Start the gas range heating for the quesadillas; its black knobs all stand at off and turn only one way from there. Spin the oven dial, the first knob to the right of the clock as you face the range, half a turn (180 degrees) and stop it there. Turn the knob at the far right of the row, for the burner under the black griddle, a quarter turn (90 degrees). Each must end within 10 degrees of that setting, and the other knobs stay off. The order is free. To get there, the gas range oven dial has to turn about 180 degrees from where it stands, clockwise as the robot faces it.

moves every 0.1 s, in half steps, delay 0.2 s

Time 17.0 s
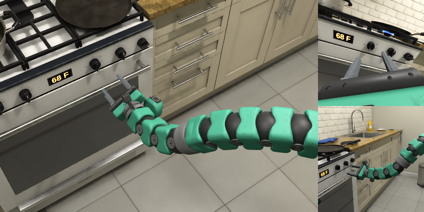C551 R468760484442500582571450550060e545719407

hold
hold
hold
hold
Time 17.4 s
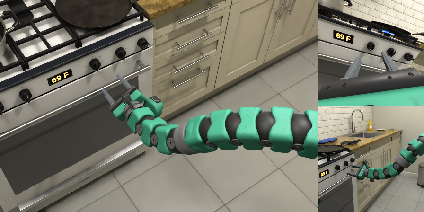C551 R468760484442500582571450550060e545719407

hold
hold
hold
hold
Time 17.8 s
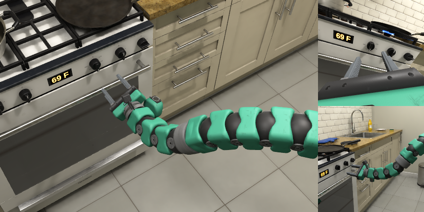C551 R468760484442500582571450550060e545719407

done
